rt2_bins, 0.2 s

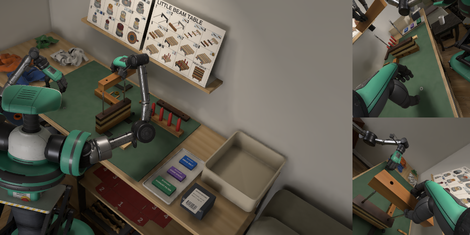R 516 -258 1164, 25 8 -96, 43 88 19, 33, tips 15 23 124, 21 71 125, 4 71 125, -13 72 121, -28 69 110. L 523 90 969, 0 0 -100, 9 100 0, 52, tips 15 -13 124, 21 -80 126, 4 -80 125, -12 -81 122, -28 -83 110. Base. Camera -882 -639 2232, 74 3 -67, 17 -98 14

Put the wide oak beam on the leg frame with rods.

0 135 146 114 128 128 128 206 128 128 128 128 128 128 128 128 128 128 128 128 128 128 128 128 128 128 128 128 128 117 128 128 128 128 128 128 128 128 128 128 128 128 128 128 128 128 128 128
